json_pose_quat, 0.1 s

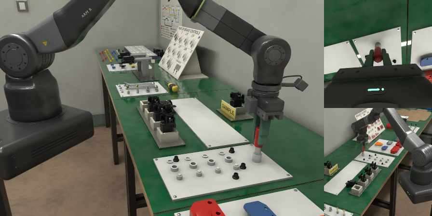R 302 -601 71, 0 0 -100, -78 -63 0, 23. Base. Camera -393 -738 406, 79 50 -35, 54 -84 0
{"arm": {"position": [0.302, -0.601, 0.071], "rotation": [0.001, 0.903, -0.430, 0.001], "gripper": 0.023}, "base": [0.000, 0.000, 0.000]}

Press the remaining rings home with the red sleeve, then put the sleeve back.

{"arm": {"gripper": 0.013}}
